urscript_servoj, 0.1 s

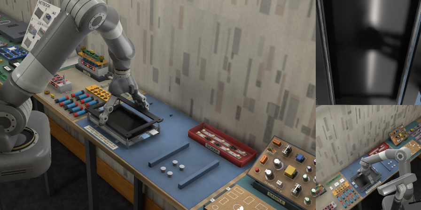R joints 9 35 53 116 -54 56 24, 453 266 63, 0 -1 -100, 88 47 0, 152, tips 0 -104 169, 30 101 172, 0 101 172, -30 101 172. Torso joints 694. Base. Camera 222 -1080 899, 23 83 -50, 97 -25 3
servoj([0.1613, 0.6089, 0.9250, 2.0311, -0.9357, 0.9783, 0.4103])
rq_move(0)
set_thumb([0.000, -0.104, 0.169])
set_index([0.030, 0.101, 0.172])
set_middle([0.000, 0.101, 0.172])
set_ring([-0.030, 0.101, 0.172])
set_torso([0.694])
set_base([0.000, 0.000, 0.0000])

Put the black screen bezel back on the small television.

servoj([0.1655, 0.6112, 0.9261, 2.0332, -0.9340, 0.9722, 0.4082])
set_thumb([0.000, -0.088, 0.177])
set_index([0.030, 0.093, 0.176])
set_middle([0.000, 0.093, 0.176])
set_ring([-0.030, 0.092, 0.176])
set_base([0.000, 0.000, 0.0001])
